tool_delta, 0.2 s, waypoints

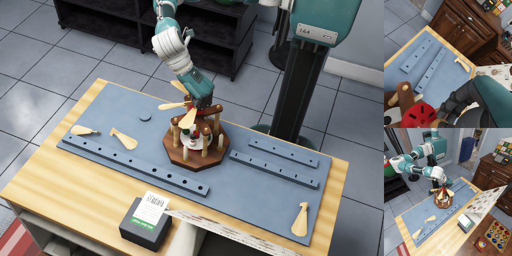R 28 893 825, -9 100 1, 90 9 -42, 0, tips 15 38 124, 24 52 125, 5 53 125, -10 43 56, -22 42 51. Base. Camera 1948, 1 78 63, 100 -1 0

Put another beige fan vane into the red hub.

R502494503478499499500t502515494i497492496m500492496r500500500l501499501 B500500500
